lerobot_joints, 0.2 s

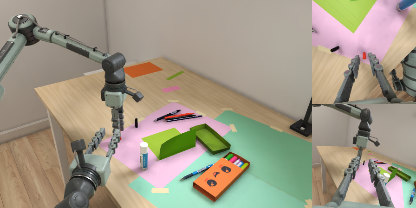R joints 75 15 -88 108 -152 4 -132, 413 298 135, 0 100 0, 100 0 0, 30. L joints 12 114 -15 115 110 -78 17, 394 454 46, 0 0 -100, 0 -100 0, 28. Torso joints 207. Camera 631 -272 589, -13 85 -51, 99 15 1
{"right_j1.pos": 74.8, "right_j2.pos": 15.1, "right_j3.pos": -88.2, "right_j4.pos": 108.4, "right_j5.pos": -152.5, "right_j6.pos": 3.9, "right_j7.pos": -132.2, "right_grip.pos": 26, "left_j1.pos": 11.9, "left_j2.pos": 113.6, "left_j3.pos": -15.2, "left_j4.pos": 115.2, "left_j5.pos": 110.3, "left_j6.pos": -78.4, "left_j7.pos": 17.3, "left_grip.pos": 24, "t1.pos": 206.7}

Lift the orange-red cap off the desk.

{"right_j1.pos": 74.7, "right_j2.pos": 15.1, "right_j3.pos": -88.2, "right_j4.pos": 108.4, "right_j5.pos": -152.5, "right_j6.pos": 3.8, "right_j7.pos": -132.2, "right_grip.pos": 26, "left_j1.pos": 11.9, "left_j2.pos": 113.6, "left_j3.pos": -15.1, "left_j4.pos": 115.2, "left_j5.pos": 110.3, "left_j6.pos": -78.4, "left_j7.pos": 17.3, "left_grip.pos": 0, "t1.pos": 206.7}
